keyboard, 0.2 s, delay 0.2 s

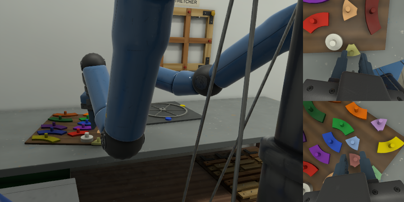R -166 327 1082, -43 83 35, 63 0 78, 28. L -171 331 887, 4 98 20, 99 0 -16, 28. Base. Camera 409, 1 26 97, 100 -4 0

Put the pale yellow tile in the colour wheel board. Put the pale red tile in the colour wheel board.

R> f15 e1 L> a1 f16 w1
